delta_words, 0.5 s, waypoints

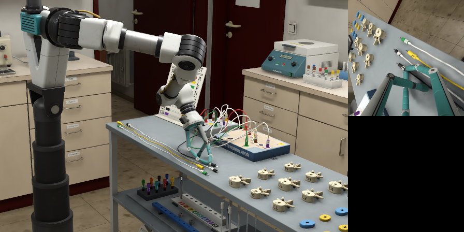R 143 751 1929, 36 79 -50, -46 62 64, 32, tips 0 53 154, 7 2 198, -7 3 197. Base. Camera 763, 0 28 96, 100 -2 0

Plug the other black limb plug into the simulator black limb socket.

R left 11 up 38 away 18 tipaway 4 cw 3 tipleft 3 close 15i489499496m510498497 B500500500
